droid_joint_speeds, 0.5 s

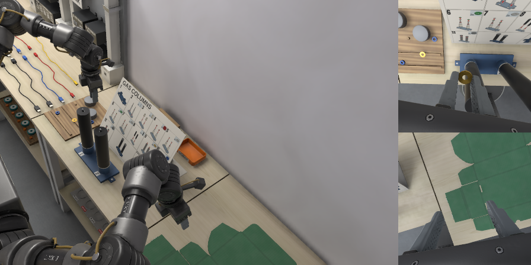R joints 150 48 -128 114 -76 25 -30, 486 -370 331, 26 0 -97, 0 -100 0, 70. L joints 133 30 -125 101 -73 34 -32, 522 277 270, 0 0 -100, -10 -99 0, 21. Torso joints 656. Camera 117 -787 1255, 48 51 -72, 80 -58 13

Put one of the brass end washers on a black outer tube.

[0.00, 0.00, 0.00, 0.00, 0.00, 0.00, 0.00, 0.37, 0.10, -0.36, 0.21, 0.12, 0.17, 0.16, 0.48, 1.00, 0.001]
